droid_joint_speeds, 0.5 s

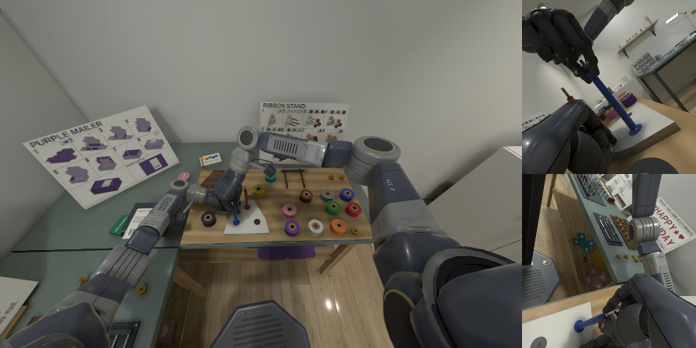R joints 15 84 -92 70 120 -75 -76, 442 34 139, 0 -1 -100, -57 82 -1, 0, tips 15 36 124, 16 58 126, 7 44 69, -10 40 61, -21 40 55. L joints 20 46 -52 37 113 -91 -108, 484 25 28, -17 -63 -76, 20 73 -65, 0, tips 21 -44 80, 17 -48 125, 6 -44 75, -10 -40 66, -23 -38 59. Torso joints 579. Base. Camera 109 -12 640, 67 -10 -73, -15 -99 0

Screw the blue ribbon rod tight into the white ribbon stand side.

[0.30, 0.41, -0.48, 0.81, -0.59, 1.21, 2.04, 1.00, 0.000, 0.000, 0.000, 0.000, 0.000, 0.000, 0.000, 0.000, -0.009, 0.000, 0.002, -0.008, -0.001, 0.002, -0.005, 0.01, 0.00, 0.00, 0.01, 0.00, 0.00, 0.01, 1.00, 0.000, 0.000, 0.000, 0.002, 0.001, 0.000, 0.000, 0.000, 0.000, 0.000, 0.000, 0.000, 0.000, 0.000, 0.000, -0.001, 0.001, 0.000, -0.002]
